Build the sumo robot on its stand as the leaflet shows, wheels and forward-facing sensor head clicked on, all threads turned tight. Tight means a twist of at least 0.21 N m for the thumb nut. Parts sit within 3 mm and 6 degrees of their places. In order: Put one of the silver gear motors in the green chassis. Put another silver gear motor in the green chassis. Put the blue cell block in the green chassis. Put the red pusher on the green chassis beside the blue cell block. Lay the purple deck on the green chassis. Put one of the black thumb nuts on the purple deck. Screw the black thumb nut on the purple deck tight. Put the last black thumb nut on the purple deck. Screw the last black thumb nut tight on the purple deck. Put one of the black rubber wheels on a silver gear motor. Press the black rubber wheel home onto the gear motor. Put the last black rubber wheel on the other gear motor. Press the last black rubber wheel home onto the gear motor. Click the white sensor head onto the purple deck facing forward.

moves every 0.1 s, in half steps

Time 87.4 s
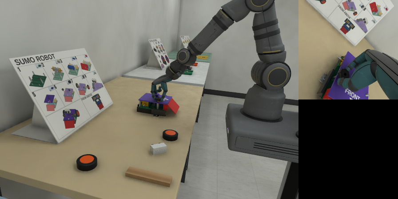C518 R517574477500600499410500543011t514522604i513554605m506538552e593473446

R498500495500540500500e472512415
R498500495503542499500
R496498494503544499500e471526404
R496498494503546499500t504525490
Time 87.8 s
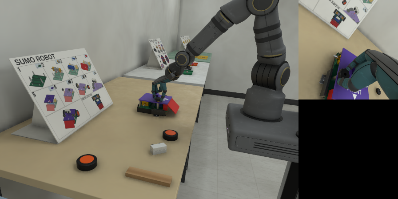C518 R517574477500600499423501564011t514522604i513554605m506538552e588475433

R496498494502548501500
R497500497503566499500
R495498496503596499500
R493498495502624501500
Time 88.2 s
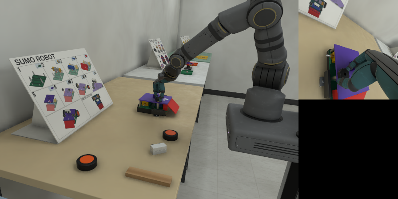C518 R517574477501600499455501590011t515522604i513554605m506538552e583484415

R492498493502640501500
R491498495502646501500t503526490
R494498493503648499500
R495500496503648499500
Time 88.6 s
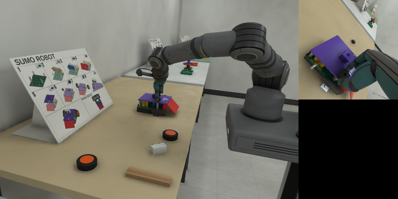C518 R516574477499600499535501594011t513523604i512555605m506538552e570507402

R495500496501648498500
R497500497501620498500
R496500499501574498500
hold
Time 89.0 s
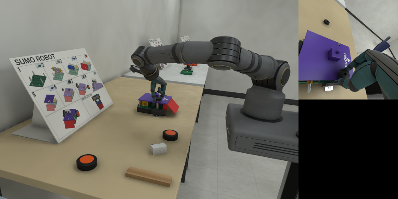C518 R516574477500600500583500556011t513523604i512555605m506538552e559516413

hold
hold
R496498499498500499500
hold
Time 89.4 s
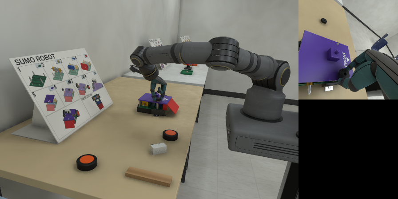C518 R516574477500600500584500554011t513523604i512555605m506538552e558516414

hold
Rt502518494i503481493
R496496500500492500500t501505499i501494499
R496490500500450500500t500499500i500501500
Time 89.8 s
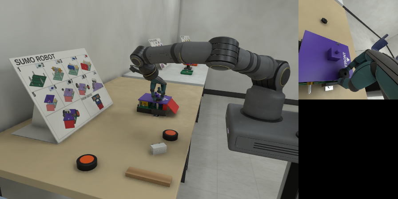C518 R516574477500600500584500555011t513523604i512556606m506538552e558516414

R496486500498404499500t500498500i500501500
R498482499498368499500t500498500i500501500
R501484498499352497500t500497500i501500500
R501490498499346497500t500494500i501503499m500499502
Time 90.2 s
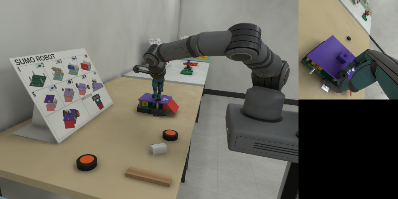C518 R516572477500600498538502593015t513521604i512559606m506538552e568507405

R503496499499344497500i501504499m500499505
R503500499499346497500m500498506
R503502499498352499500i500502500m500499506
R500500500500380500500m500500505
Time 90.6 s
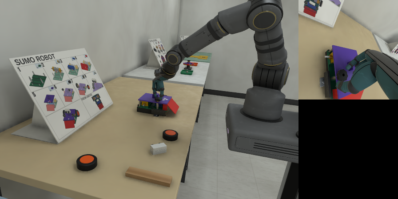C518 R517572477504600497446504584021t513516604i513563605m506536559e582485413

R498498499499410502500t500499500
R498496499499434502500m500501502
R497496501499446502500
R499496502497450501500
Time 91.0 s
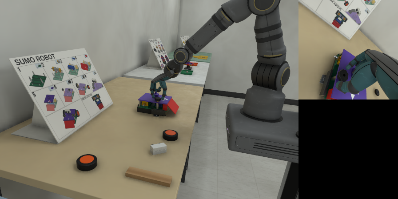C518 R516572477504600499420504559022t513515604i513564605m506537562e589475433

R499496502497452501500
R499494502497452501500
R499494502499452502500
R499494502499452502500
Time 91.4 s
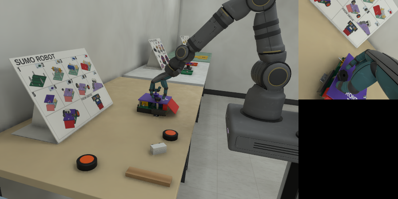C518 R516572477504600499407504536022t513515604i513564605m506537562e593472446

R499496502499452502500
R497496501497452503500
R497498501497452503500
R497498501497436503500
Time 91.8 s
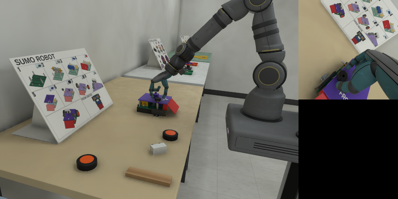C518 R516571477504600499401504510022t513515604i513564605m506537562e595473453

R497500501497406503500
R499500502497376503500e461530560
R499500504496358505500
R500500504498350506500
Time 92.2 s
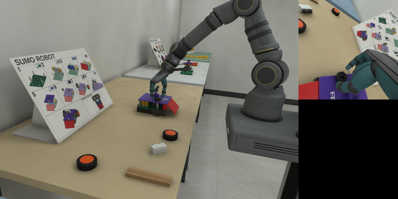C518 R516571477502600499418502442022t513515604i513564605m506537562e590476462

R503500503498348506500
R503502503499348504500
R504506501499348502500
R501510503499350502500
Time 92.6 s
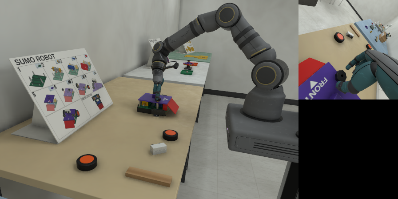C518 R516572477500600500491500400022t513515604i513564605m506537562e579487472

R502514501500350500500
R499514502500372500500
R500510500501416498500
hold
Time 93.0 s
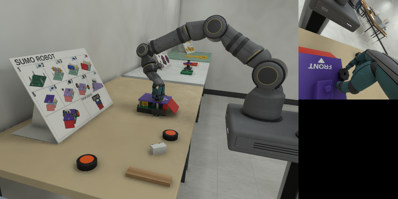C518 R516574477500600500554500416022t513515604i513564605m506537562e568499473

R500500500500486500500
hold
hold
hold
R502500501500504500500t500502500i500498500
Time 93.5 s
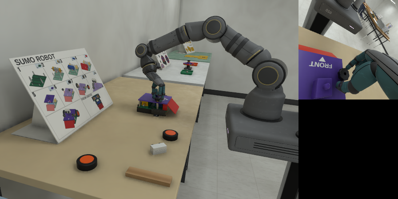C518 R516574477499600500557500418022t513515604i513564605m506537562e567499473

R502500501500506500500t500504500i500495500
hold
Rt499504500i500495500
R500500500500510500500i500495500
